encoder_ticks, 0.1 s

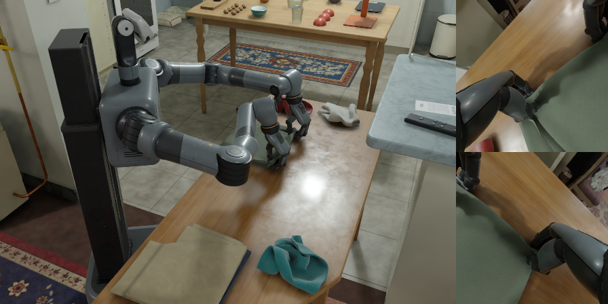R joints 71 50 -70 116 68 -92 110, 529 -34 741, -32 19 -93, 80 -48 -37, 4, tips 18 41 121, 25 61 124, 6 63 124, -14 59 122. L joints 64 43 -54 87 70 -82 13, 645 133 741, -28 22 -93, -74 57 36, 4, tips 18 -42 121, 25 -62 125, 6 -62 125, -13 -57 122. Torso joints 436. Base. Camera 230 -1277 1657, 9 82 -57, 99 -12 -1
2855,2621,1248,3368,2821,998,3301,4,18,41,121,25,61,124,6,63,124,-14,59,122,2774,2541,1438,3036,2847,1110,2196,4,18,-42,121,25,-62,125,6,-62,125,-13,-57,122,436,0,0,2048

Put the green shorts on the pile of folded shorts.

2862,2624,1250,3383,2818,985,3312,0,21,65,109,24,43,117,6,53,121,-14,56,121,2767,2557,1449,3063,2846,1111,2203,0,20,-65,109,23,-43,117,6,-53,120,-14,-56,121,436,0,0,2048
